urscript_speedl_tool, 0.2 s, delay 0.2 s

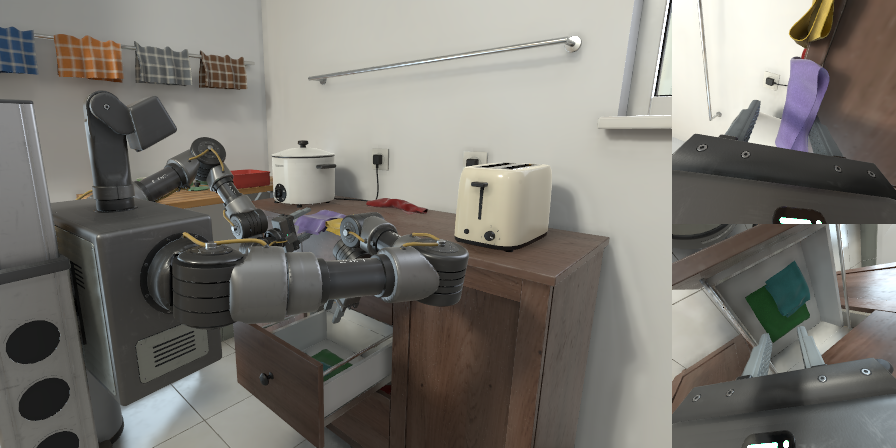R -13 469 982, -24 89 40, -47 -47 75, 36. L -88 278 1237, 70 -25 67, 18 97 17, 64. Base. Camera 1080, 0 23 97, 100 1 0

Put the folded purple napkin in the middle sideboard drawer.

speedl(in_tool([0.000, 0.000, 0.000, 0.00, 0.00, 0.00]), a=5) # right
rq_move(170) # right
speedl(in_tool([-0.008, -0.024, 0.008, -0.05, 0.00, -0.03]), a=5) # left
rq_move(120) # left
set_base([0.000, 0.000, 0.00])
